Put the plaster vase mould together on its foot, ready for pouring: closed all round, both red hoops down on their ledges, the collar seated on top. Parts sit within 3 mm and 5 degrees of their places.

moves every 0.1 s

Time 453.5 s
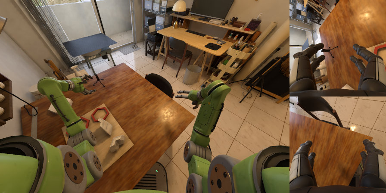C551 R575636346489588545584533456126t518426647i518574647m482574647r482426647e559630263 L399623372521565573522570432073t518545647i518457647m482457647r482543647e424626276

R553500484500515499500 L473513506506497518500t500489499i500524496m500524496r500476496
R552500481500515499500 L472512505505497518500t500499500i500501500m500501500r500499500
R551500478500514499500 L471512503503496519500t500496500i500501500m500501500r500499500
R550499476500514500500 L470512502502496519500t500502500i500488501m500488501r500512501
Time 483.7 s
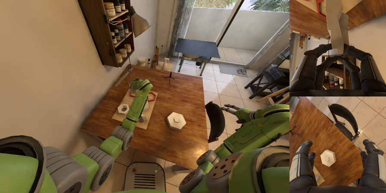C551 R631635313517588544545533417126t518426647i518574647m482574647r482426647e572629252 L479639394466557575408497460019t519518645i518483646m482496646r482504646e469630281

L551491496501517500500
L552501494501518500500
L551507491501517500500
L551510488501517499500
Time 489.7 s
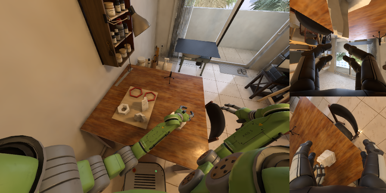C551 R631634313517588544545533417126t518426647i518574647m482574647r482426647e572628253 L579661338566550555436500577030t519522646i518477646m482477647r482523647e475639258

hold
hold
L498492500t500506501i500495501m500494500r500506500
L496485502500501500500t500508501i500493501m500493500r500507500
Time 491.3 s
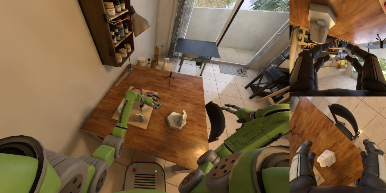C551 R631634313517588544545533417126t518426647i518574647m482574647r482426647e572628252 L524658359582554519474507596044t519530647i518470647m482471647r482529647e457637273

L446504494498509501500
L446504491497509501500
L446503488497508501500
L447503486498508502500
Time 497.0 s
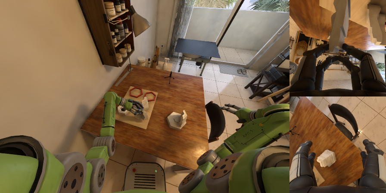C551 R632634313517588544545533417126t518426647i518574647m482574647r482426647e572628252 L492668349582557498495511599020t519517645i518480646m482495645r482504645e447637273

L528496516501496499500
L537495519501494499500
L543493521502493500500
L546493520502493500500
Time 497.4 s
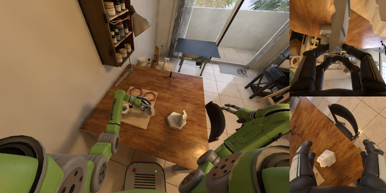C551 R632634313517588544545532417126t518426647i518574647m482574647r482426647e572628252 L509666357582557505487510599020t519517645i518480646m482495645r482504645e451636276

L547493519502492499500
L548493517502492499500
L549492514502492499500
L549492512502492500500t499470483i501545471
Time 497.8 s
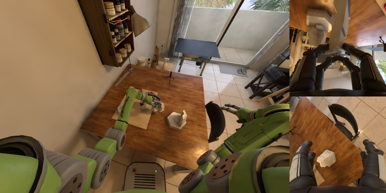C551 R631634313517588544545533417126t518426647i518574647m482574647r482426647e572628252 L530664365582556515477508597020t519517645i518480646m482495645r482504645e459633280

L550493510502492500500
L551492507503491499500
L551493503503491499500
L550495496502492500500
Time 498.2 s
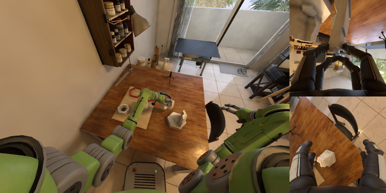C551 R631634313517588544545533417126t518426647i518574647m482574647r482426647e572628252 L552662369579555526466505594020t519517645i518481646m482495645r482504645e468631282

L548497489502493500500
L537505480502494500500
L524511476501496499500
L512512478
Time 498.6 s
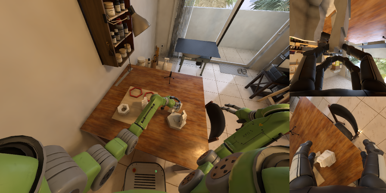C551 R631634313517588544545533417126t518426647i518574647m482574647r482426647e571628252 L567666361577555532459504591020t519517645i518481646m482495645r482504645e474632278

L504508485
L501503492
hold
L499498499
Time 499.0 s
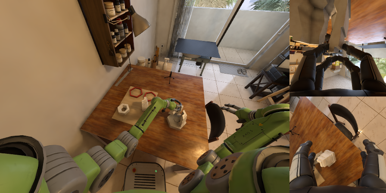C551 R631634313517588544545533417126t518426647i518574647m482574647r482426647e572628252 L568667359577554532459504591020t519517645i518481646m482495645r482504645e475633275

hold
L499499498
L499502494501499500500
L499506490
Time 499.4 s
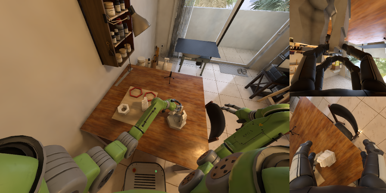C551 R631634313517588544545533417126t518426647i518574647m482574647r482426647e572628252 L568669357577554533458503591020t519517645i518481646m482495645r482504645e474634274

L500507487500499500500
L501506488
L501504489500499500500
L500503490
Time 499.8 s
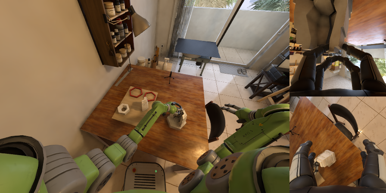C551 R631634313517588544545533417126t518426647i518574647m482574647r482426647e572628252 L569672353576555534457503590020t519517645i518481646m482495645r482504645e473636271

L500502493
L499502496
L499501497
hold
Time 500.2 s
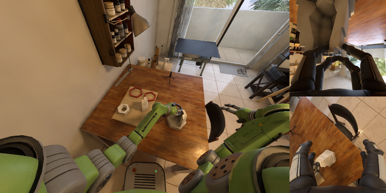C551 R631634313517588544545533417126t518426647i518574647m482574647r482426647e572628252 L569673352576555534457503590020t519517645i518481646m482495645r482504645e473636270

hold
L499498499
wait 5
Lm500540467r500460466
Lm500539467r500461466
Lt500471485i500543473m500537470r500463469
L499499499t500485494i500523490m500519488r500482488
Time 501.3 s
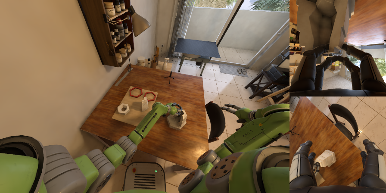C551 R631634313517588544545533417126t518426647i518574647m482574647r482426647e572628252 L569672352576555534457503590020t519517645i518481646m482495645r482504645e473636270

Lt500501500i500501500m500497500r500503500
Li500499500m500495500r500505500
Lt500501500i500498500m500494501r500505501
Lt500501500i500498500r500505501
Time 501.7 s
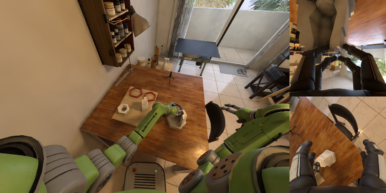C551 R631634313517588544545533417126t518426647i518574647m482574647r482426647e572628252 L569672352576555534457503590025t519520646i518479646m482491645r482509645e473636270

Lt500502500i500497500m500496501
Lt500506500i500495500m500490501r500510501
Lt500507500i500496500m500487501r500513501
Lt500504500i500499500
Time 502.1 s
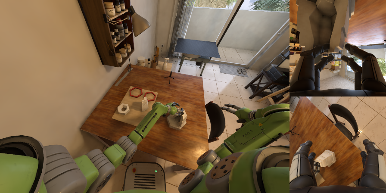C551 R631634313517588544545533417126t518426647i518574647m482574647r482426647e572628252 L569672352576555534457503590036t519526646i518474646m482480646r482520647e473636270

Lt500500501i500502500
L499497499t500497500i500503500
L499494498t500497500
L499489498
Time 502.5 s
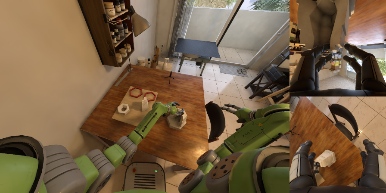C551 R631634313517588544545533417126t518426647i518574647m482574647r482426647e572628252 L569671352576555534457504590031t519524646i518477646m482476647r482524647e473636270

L498485499
L499481500m500501500r500499500
L499480499
L499482499
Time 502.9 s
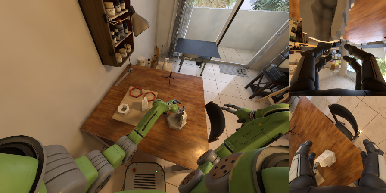C551 R631634313517588544545533417126t518426647i518574647m482574647r482426647e572628252 L569664352576555534457503590031t519523646i518477646m482477647r482524647e473635270

L499486499
L499491499
L499496499
hold
hold
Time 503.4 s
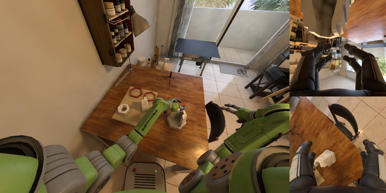C551 R631634313517588544545533417126t518426647i518574647m482574647r482426647e572628252 L569660352576555534457503590031t519523646i518477646m482477647r482523647e473635270

L498492500t500504500i500496500m500496500r500504500
L495485501500500501500t500507500i500493500m500493500r500507500
L485485507501499502500
L473488513503498504500
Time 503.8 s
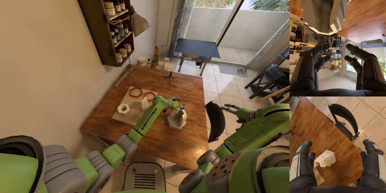C551 R631634313517588544545533417126t518426647i518574647m482574647r482426647e572628252 L566656353575556535457502590042t519529646i518471646m482471647r482529647e473634271

L461497518504497506500
L454505521504497507500
L450510521504497507500
L449510519504496508500
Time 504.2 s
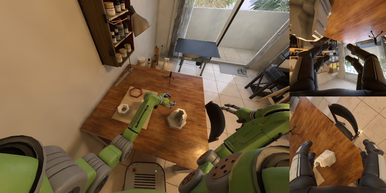C551 R631634313517588544545533417126t518426647i518574647m482574647r482426647e572628252 L548658362568560541453493588044t519530646i518470646m482470647r482530647e467635271

L449510516504496508500
L449509514503497508500
L448509512503497509500
L447510510502496509500
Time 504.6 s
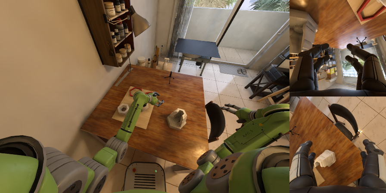C551 R631634313517588544545533417126t518426647i518574647m482574647r482426647e572628252 L525662369558566547451483585044t519530646i518470646m482470647r482530647e461637269

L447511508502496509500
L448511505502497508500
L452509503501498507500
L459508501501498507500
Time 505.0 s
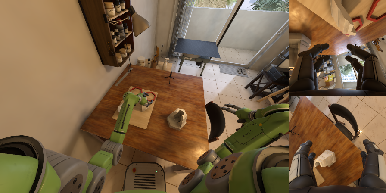C551 R631634313517588544545533417126t518426647i518574647m482574647r482426647e572628252 L503667372548571551450475583044t519530646i518470646m482470647r482530647e456638266

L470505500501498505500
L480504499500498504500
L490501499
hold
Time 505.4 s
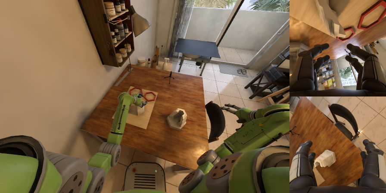C551 R632634313517588544545533417126t518426647i518574647m482574647r482426647e572628252 L494669372543574552449472581044t519530646i518470646m482470647r482530647e454639265

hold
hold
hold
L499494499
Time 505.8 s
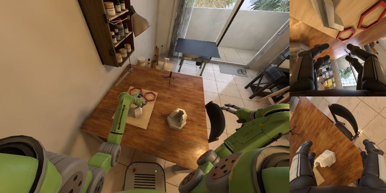C551 R631634313517588544545533417126t518426647i518574647m482574647r482426647e572628252 L494669372543574552449472581044t519530646i518470646m482470647r482530647e454639265

L497489497
L491487492
L485489486
L478497479500501500500
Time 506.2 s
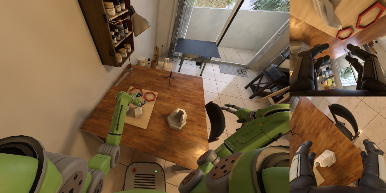C551 R631634313517588544545533417126t518426647i518574647m482574647r482426647e572628252 L491665370543574553449471581044t519530646i518470646m482470647r482530647e453639262

L474506474
L476510475
L481509479
L487507484
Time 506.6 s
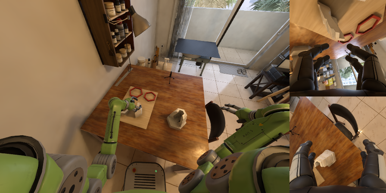C551 R632634313517588544545533417126t518426647i518574647m482574647r482426647e572628253 L481668359543573552450471582044t519530646i518470646m482470647r482530647e450641252

L491505489500500499500
L495503494
hold
hold
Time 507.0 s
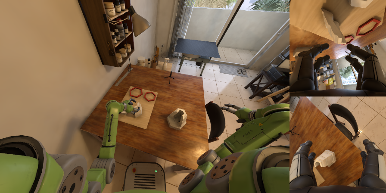C551 R631634313517588544545533417126t518426647i518574647m482574647r482426647e572628253 L479669356544573552450472582044t519530646i518470646m482470647r482530647e450642249

L502502503
L506506507
L509511511
L511514513500500501500
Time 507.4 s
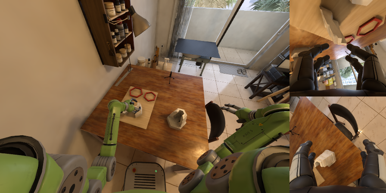C551 R632634313517588544545533417126t518426647i518574647m482574647r482426647e572628253 L481672360544573552450472582044t519530646i518470646m482470647r482530647e450642252

L509516510
L505515506
L502513502
L500511499
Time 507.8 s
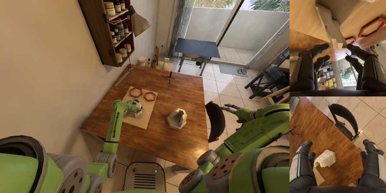C551 R631634313517588544545533417126t518426647i518574647m482574647r482426647e572628252 L484679363543574552450472582044t519530646i518470646m482470647r482530647e451642254

L499506498
L499501499
hold
Lt500498500i500502500m500503500r500497500
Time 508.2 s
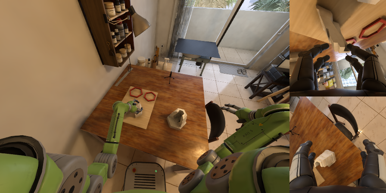C551 R632634313517588544545533417126t518426647i518574647m482574647r482426647e572628253 L484681363543574552450472582044t519530646i518470646m482470647r482530647e451643254

Lt500496500i500504500m500505500r500495500
Li500504500m500505500r500495500
Lt500496500i500504500m500505500r500495500
Lt500496500i500504500m500505500r500495500
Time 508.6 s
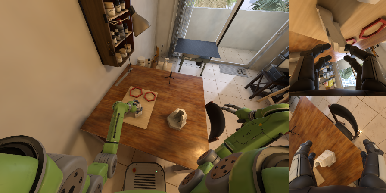C551 R632634313517588544545533417126t518426647i518574647m482574647r482426647e572628253 L484681363543574552450472582035t519525646i518474646m482476647r482524647e451643254

Lt500496500i500504500m500505500r500495500
Lt500496500i500504500m500505500r500495500
Lt500496500i500504500m500505500r500495500
Lt500496501i500504501m500505500r500495500
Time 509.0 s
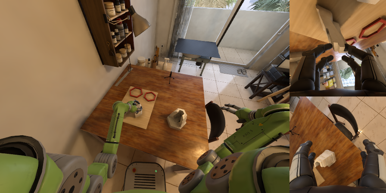C551 R632634313517588544545533417126t518426647i518574647m482574647r482426647e572628253 L484681363543574552450471582026t519521646i518479646m482482647r482518647e451642254

Lt500501500i500504500m500505500r500495500
Li500499500m500505500r500495500
Lm500505500r500495500
Lm500505500r500495500
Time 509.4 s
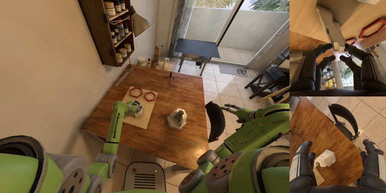C551 R631634313517588544545533417126t518426647i518574647m482574647r482426647e572628253 L484681363543574552450472582028t519522646i518478647m482487647r482513647e451643254

Lm500505500r500494500
Lm500505500r500494500
Lm500505500r500494500
Li500501499m500501499r500498499
Lt500487496i500520493m500518491r500482490
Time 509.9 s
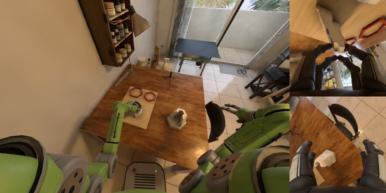C551 R632634313517588544545533417126t518426647i518574647m482574647r482426647e572628253 L484681363543574552450472582024t519521646i518481646m482493646r482505646e451642254

Lt500498500i500502500m500503499r500497499
Lt500498499i500503499m500505498r500495498
Lt500485494i500521491m500522488r500478488
Lt500472486i500538478m500537473r500463472
L499499500t500468483i500543473m500542466r500458465
L499493500
L499487499i500544472
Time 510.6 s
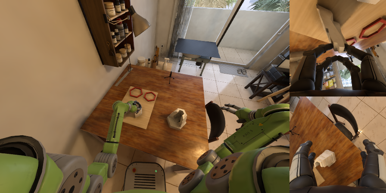C551 R631634313517588544545533417126t518426647i518574647m482574647r482426647e572628253 L484680363543574552450472582020t519517645i518481645m482495645r482504645e451642254

L499478500t499471484
L499473499i500542473
L499474499
L499481498
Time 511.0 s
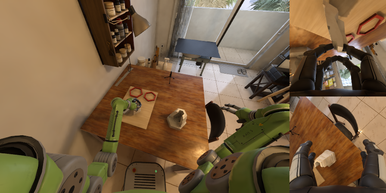C551 R632634313517588544545533417126t518426647i518574647m482574647r482426647e572628252 L484671363543574552450472582018t518517645i518483645m482495645r482504645e451641255

L499489499
L499495499
hold
hold
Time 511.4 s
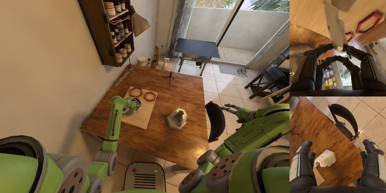C551 R632634313517588544545533417126t518426647i518574647m482574647r482426647e572628252 L484668363543574552450472582018t518517645i518483645m482495645r482504645e451641256

L499491499
L500482499
L500471499
L499461498
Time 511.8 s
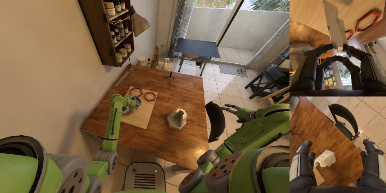C551 R632634313517588544545533417126t518426647i518574647m482574647r482426647e572628252 L484662363543574552450472582018t518517645i518483645m482495645r482504645e451639257

L499451499
L499447499
L499449499
L499456499
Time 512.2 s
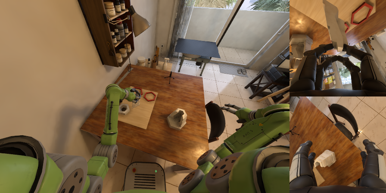C551 R632634313517588544545533417126t518426647i518574647m482574647r482426647e572628252 L484640363543574552450471582018t518517645i518483645m482495645r482504645e452634264

L499467499
L499477499e501494511
L499488499e500498507
L499495499e500499503
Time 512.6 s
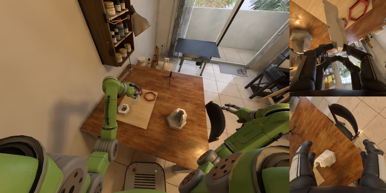C551 R631633313517588544545533417126t518426647i518574647m482574647r482426647e572628252 L484630363543574552450472582018t518517645i518483645m482495645r482504645e452630268

Le500500500
hold
hold
B501503495
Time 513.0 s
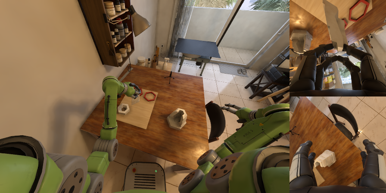C551 R632633313517588544545533417126t518426647i518574647m482574647r482426647e572628252 L484630363543574552450472582018t518517645i518483645m482495645r482504645e452630268

B503507485
B505512474
B507516464
B509521455
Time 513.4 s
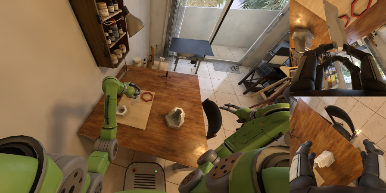C551 R631634313517588544545533417126t518426647i518574647m482574647r482426647e571628252 L484630363543574552450472582018t518517645i518483645m482495645r482504645e451630270

B511525446
B513529439
B514531432
B515533427
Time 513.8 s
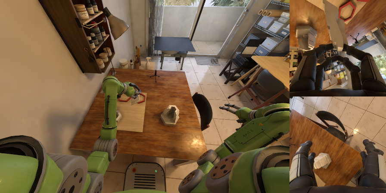C551 R631633313517588544545533417126t518426647i518574647m482574647r482426647e572628253 L484630363543574552450472582018t518517645i518483645m482495645r482504645e452630269

Lt500472485i499542472 B516535423
B517536422
B517536421
B517536421
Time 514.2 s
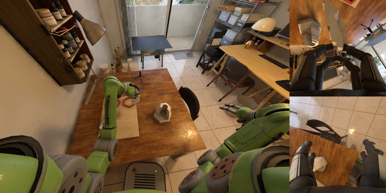C551 R632633313517588544545533417126t518426647i518574647m482574647r482426647e573628253 L484630363543574552450472582018t519517645i518483645m482495645r482504645e452630269

B517535423
B516533426
B514531431
B513529437
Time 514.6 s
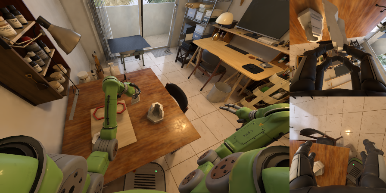C551 R632633313517588544545533417126t518426647i518574647m482574647r482426647e573628252 L484630363543574552450472582018t519517645i518483645m482495645r482504645e453630268

B511526445
B509521454
B507517463
B506512473
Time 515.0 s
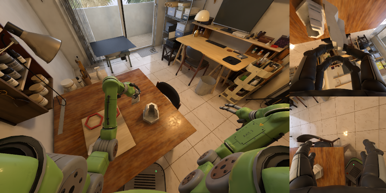C551 R632633313517588544545533417126t518426647i518574647m482574647r482426647e573628252 L484630363543574552450472582018t519517645i518483645m482495645r482504645e453630268

B504508483
hold
hold
hold
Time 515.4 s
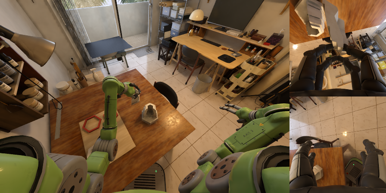C551 R632633313517588544545533417126t518426647i518574647m482574647r482426647e573628252 L484630363543574552450472582018t519517645i518483645m482495645r482504645e452630268

hold
hold
hold
L499499499i499543472
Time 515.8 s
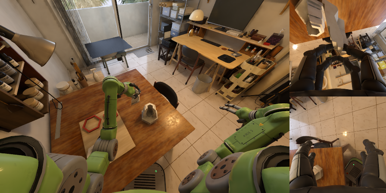C551 R631633313517588544545533417126t518426647i518574647m482574647r482426647e572628253 L484630363543574552450472582018t519517645i518483645m482495645r482504645e452630269

L503499496500502500500
L507499493500505499500
L514499489499509499500i499542472
L519500485498513498500i499542472
